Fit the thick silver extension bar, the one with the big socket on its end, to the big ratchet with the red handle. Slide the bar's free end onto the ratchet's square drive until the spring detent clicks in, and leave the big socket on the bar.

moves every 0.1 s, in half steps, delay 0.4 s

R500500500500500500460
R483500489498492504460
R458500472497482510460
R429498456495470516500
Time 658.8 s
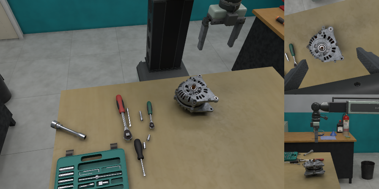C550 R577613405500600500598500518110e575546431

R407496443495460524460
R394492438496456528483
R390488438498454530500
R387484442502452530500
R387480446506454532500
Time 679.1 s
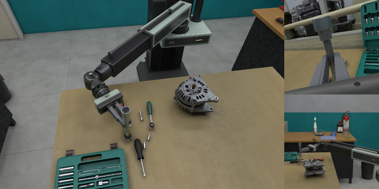C550 R495662349562508422422500438014e468656423

R500506500e498510498
R500508500e498508498
R500506500e498508500
Re498506500
R500500502
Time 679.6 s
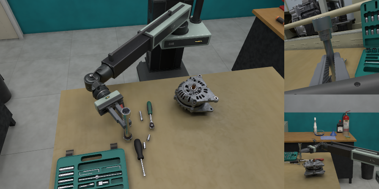C550 R495664349562508422422501438014e468659423

hold
hold
hold
R500500500
R500502500
R500504500e498508498
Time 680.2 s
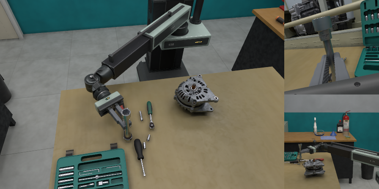C550 R495665349562508422422500438014e468660423

R500506502e498512500
R500506502e498512500
R500506500e498510498
R500510500e498510498
R500514500e498510498
R500518498e498510498
R500518498e498510498
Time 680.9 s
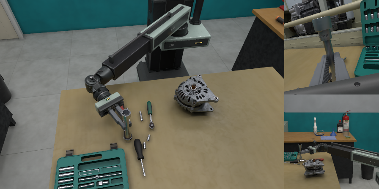C550 R495667350562507422422500438014e468662423

R500520498e498508498
R500520500e498506500
R500502496500500500500
hold
R498502498
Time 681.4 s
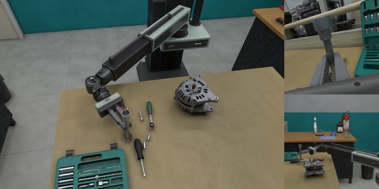C550 R495667350562505422422500438014e468664423

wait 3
R500498498e500494500
R500494498e500488500
R500490500e500488500
hold
hold
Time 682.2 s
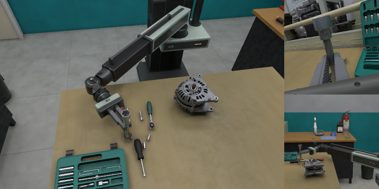C550 R495667349562504422422501438014e468664423

hold
R502508498502500502500
R502512498504500504540
R500508498502500502540
R500506500500500502540
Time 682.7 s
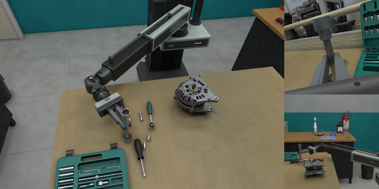C550 R495666349562505422422500438014e468662423

R500506500500500502540
R500506500502500502540
R500502500502500500534
hold
hold
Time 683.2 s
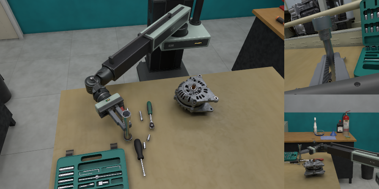C550 R496667349562507422422500438016e468662422

hold
hold
R496500502
R487500517
R474500536
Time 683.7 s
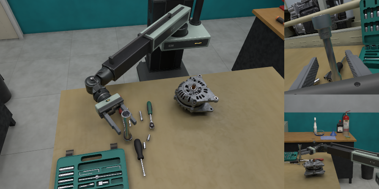C550 R495668349562508422422500438065e468662422

R455498557
R444500571
R438500578
R442500573
R465500546
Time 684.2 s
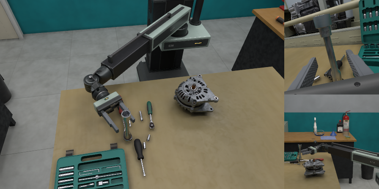C550 R493668352562508422421500438065e466662426

R489500517
hold
hold
hold
hold
